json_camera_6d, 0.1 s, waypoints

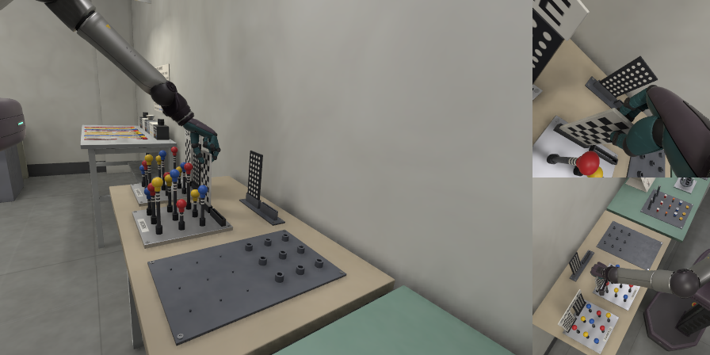R -201 -60 894, 6 99 12, 85 -12 52, 10, tips 15 35 125, 24 60 126, 6 60 125, -10 43 56, -22 42 51. Base. Camera 1208, 8 -96 -27
{"arm": {"position": [-0.201, -0.060, 0.894], "rotation": [-0.527, -0.065, 0.847, 0.847, -0.116, 0.518], "gripper": 0.010, "thumb": [0.015, 0.035, 0.125], "index": [0.024, 0.060, 0.126], "middle": [0.006, 0.060, 0.125], "ring": [-0.010, 0.043, 0.056], "little": [-0.022, 0.042, 0.051]}, "base": [0.000, 0.000, 0.000]}

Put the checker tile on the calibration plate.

{"arm": {"position": [-0.201, -0.070, 0.892], "rotation": [-0.527, -0.062, 0.848, 0.847, -0.116, 0.518], "gripper": 0.023, "thumb": [0.015, 0.029, 0.124], "index": [0.023, 0.065, 0.125], "middle": [0.006, 0.065, 0.125], "ring": [-0.010, 0.041, 0.060], "little": [-0.022, 0.041, 0.055]}, "base": [0.000, 0.000, 0.000]}
